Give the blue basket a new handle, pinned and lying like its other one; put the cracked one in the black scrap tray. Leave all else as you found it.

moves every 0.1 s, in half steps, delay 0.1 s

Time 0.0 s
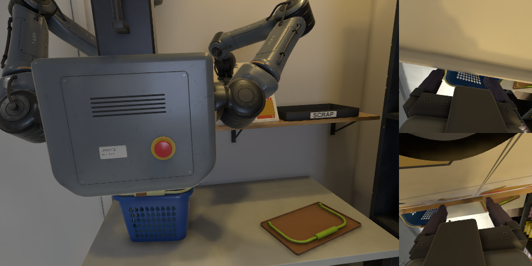C513 R526540500500600500599500511094e571460441 L435557476500600500599500511094e386446430

hold
R500498500 L500498500
R500492500e500492500 L500492500e500492500
R500484500e500484500 L500484500e500482500
R500476500e500476500 L500476500e500476500
R500470500e500468500 L500470500e499468502
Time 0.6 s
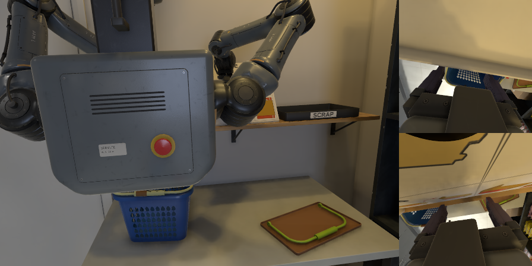C513 R526537500500600500599500511094e571458441 L435555476500600500599500511094e386444430

R500462500e500462500 L500462500e499462502
R500456500e500458500 L502456501e501458498
R500450500e499456497 L500450500e501456494
R500452500e499456497 L500452500e500458496
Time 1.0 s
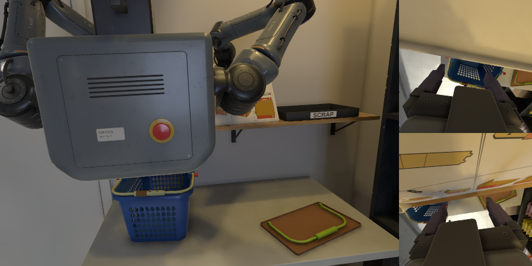C513 R526529500500600500599500511094e571450441 L435547476500600500599500511094e386436430

R500456500e498458499 L500456500e498460499
R500460500e500460500 L500460500e500460500
R500460500e500460500 L500460500e500460500
R500460500e500460500 L500460500e500460500
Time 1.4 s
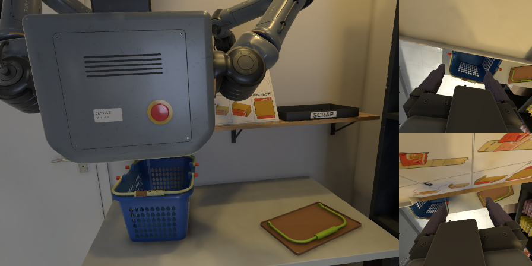C513 R526519500500600500599500511094e571440440 L435537476500600500599500511094e386426429

R500462500e500460500 L500462500e501460503
R500462500e500460500 L500462500e502460501
R500462500e500462500 L500462500e500460500
R500462500e500462500 L500462500e499462502
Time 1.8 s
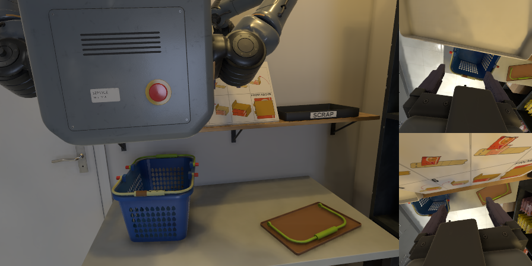C513 R526510500500600500599500511094e571431440 L435528476500600500599500511094e386417429

R500460500e500460500 L500460500e500460500
R500460500e500460500 L500460500e500460500
R500462500e500460500 L500462500e499460502
R500460500e500460500 L500460500e500460500
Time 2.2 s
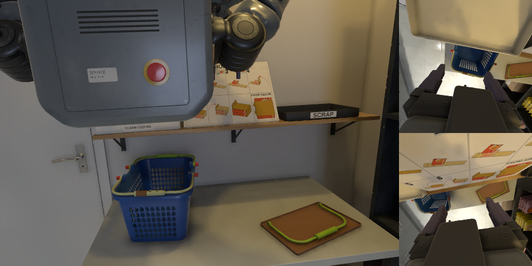C513 R526501500500600500599500511094e571422440 L435519476500600500599500511094e386408429

R500460500e500460500 L500460500e500460500
R500460500e500460500 L500460500e500460500
R500462500e500460500 L500460500e500460500
R500460500e500460500 L500460500e500460500
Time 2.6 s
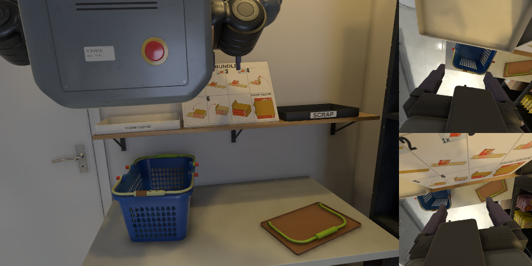C513 R526492500500600500599500511094e571413440 L435510476500600500599500511094e386399429

R500458500e500460500 L500460500e500460500
R500458500e500460500 L500460500e500460500
R500460500e500460500 L500460500e500460500
R500462500e500462500 L500462500e502460501
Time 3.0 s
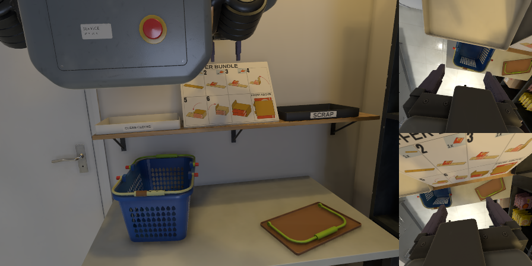C513 R526483500500600500599500511094e571404440 L435501476500600500599500511094e386390429

R500462500e500462500 L500462500e500460500
R500462500e500462500 L500462500e500462500
R500460500e500460500 L500460500e500462500
R500462500e500460500 L500460500e500462500
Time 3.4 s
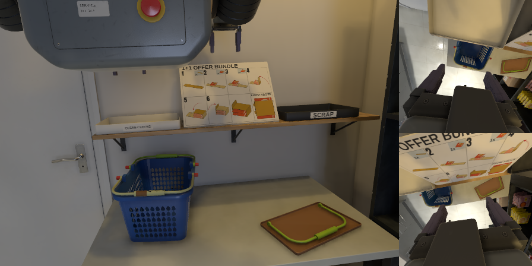C513 R526474500500600500599500511094e571395440 L435492476500600500599500511094e386381429

R500462500e500462500 L500462500e500460500
R500464500e501462503 L500464500e501462503
R500470500e503464504 L500470500e501464507
R500480500e503472504 L500478500e501472507
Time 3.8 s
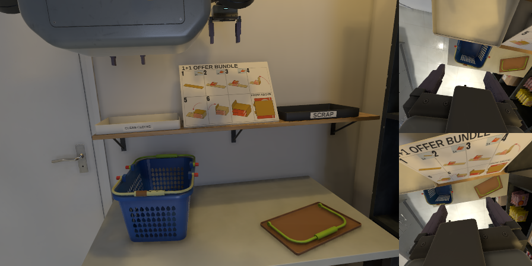C513 R526465500500600500599500511094e571387440 L435483476500600500599500511094e386372430

R500488500e502484501 L500488500e501484503
R500494500 L500494500
hold
hold
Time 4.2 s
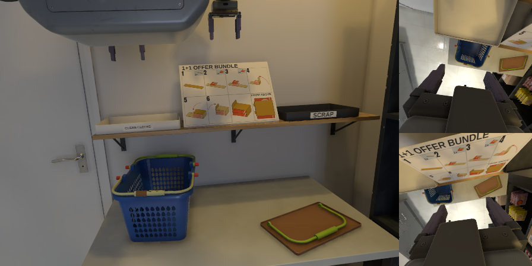C513 R526463500500600500599500511094e571383441 L435480476500600500599500511094e386368431

hold
B500503503
B498513515
B496528532
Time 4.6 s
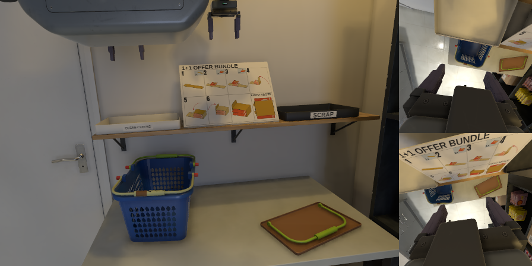C513 R524462500500600500599500511094e571383441 L433480476500600500599500512094e385368430

B494542547
B492551557
B491554562
B491553561
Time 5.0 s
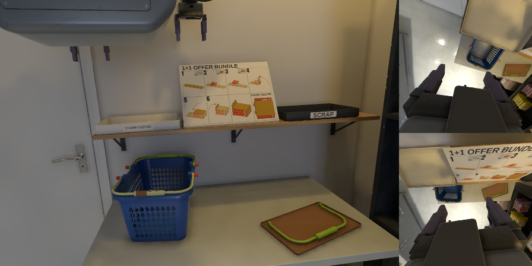C513 R487462503500600500596500527094e546383450 L401480464500600500596500527094e363368415

B492548555
B494538543
B496524528
R504498502 B499509511
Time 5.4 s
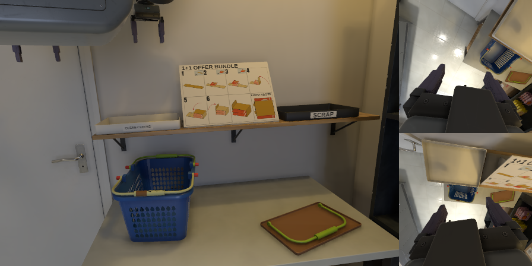C513 R448462499500600500591500541094e512382456 L369480447500600500591500541094e338368391

hold
hold
hold
hold
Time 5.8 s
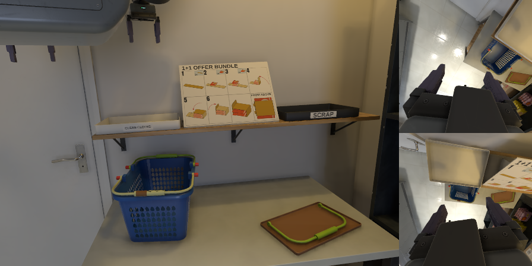C513 R447462499500600500591500542094e509383457 L368480447500600500591500542094e336368388

hold
R504508497500494500460 L506516505502496496460
R508516493499486502460 L516534512505490494460
R514526489500478504460 L529558518510482489460
R518536484499468506500 L539576525514474484500
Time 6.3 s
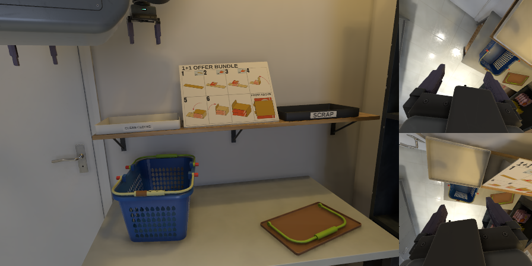C513 R448464498500600500589501546094e510383457 L370484448502600502589497545094e335371391

R519542483497464505460 L542586529515472483500
R521542483499464506464 L542588529515472483460
R522542482499464506500 L543588527515470483464
R522542482499464506500 L542586524515468483500e476582560
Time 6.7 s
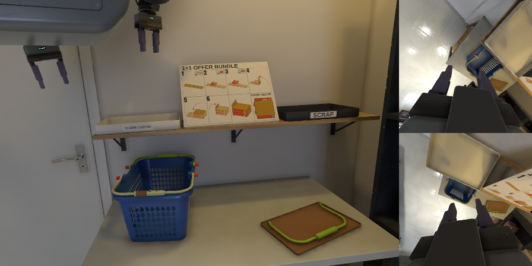C513 R452473495495600498573505568040e518389457 L379502454513598514577482561054e330383404

R522542482499464506500 L539584521514468484500e467600555
R522542482497464505500 L534578518511470485500e472600546
R522542482498464504500 L524560511507476490500e474588532
R522542482500464504500 L517544506505480494500e481572522
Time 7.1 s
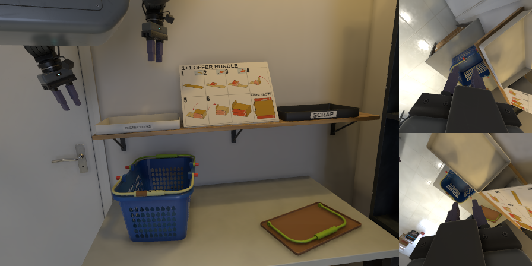C513 R457483490492600495551509586032e525395456 L387521459520594526557467575032e325403416

R522542482499464506500 L517546501503478493500
R522542482499464506500 L519552498503474493500
R522540482500464504500 L519558493503470495500
R522540482500464504500 L517560488501466498500
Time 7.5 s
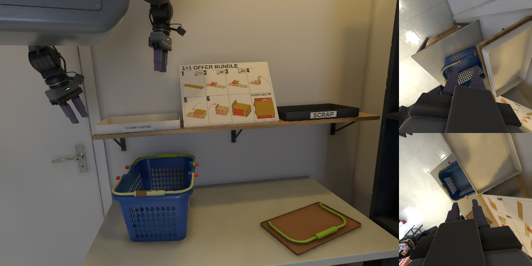C513 R462492486489599492525511596032e531402455 L391532460519593533541462583032e324417421

R524540482498464504500 L512550484500468500500
R524540482498464504500 L509540482499472502500
R522540482500464504500 L505534485498478504500
R522538482501464503500 L510534487496482503500
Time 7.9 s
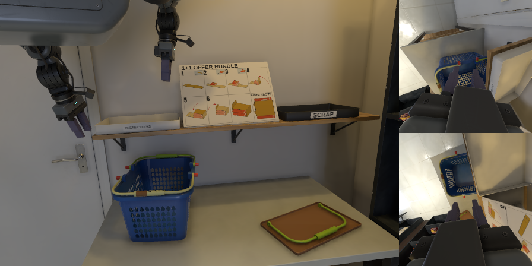C513 R467501482489599488496512599032e535407455 L394543456511593536520462590032e330428427

R521538483501462503500e511524501 L519550491496480503500
R523538484501462503500 L534570498496480503500
R525536485502464501500 L545584508498484504500e555594515
R523536484502464501500 L550588517498490504500e541612502
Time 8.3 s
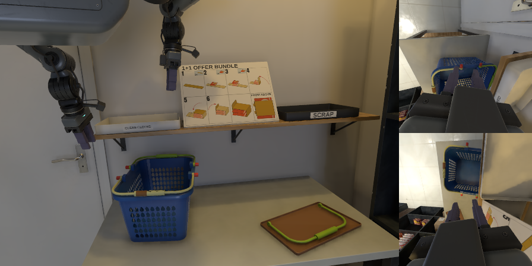C513 R472510478490598485467511594032e538412454 L399555455504594535506465593032e340439431

R521536483502464501500 L552584520499494502500e533622487
R520536485502464501500 L549578523e528614478
R522534486502464501500 L538562518e524586478
R522534486504464500500 L524540514e520548485
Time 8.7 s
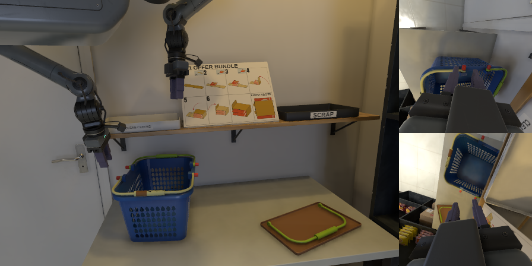C513 R477518475494599484442510581032e539415455 L410574459501594534502466594032e348465429

R522534486504464500500 L512518508
R522532486504464500500
R519532487504464500500
R519532487503464499500
